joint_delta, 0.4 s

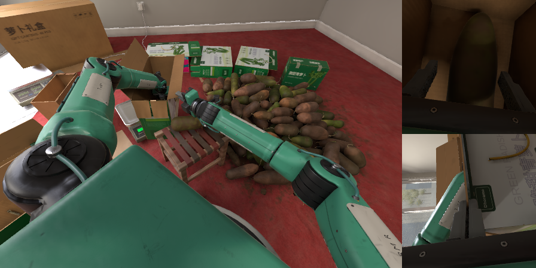R joints 67 -22 -92 59 -158 4 128, 506 483 405, 18 97 -14, 14 -16 -98, 2. L joints 77 60 -121 49 -86 28 39, 644 766 172, 39 31 -87, 64 -77 1, 88. Torso joints 51. Camera 109 46 839, 50 40 -77, 62 -78 0

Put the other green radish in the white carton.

R498500503500499499499498 L545528491546462526525500
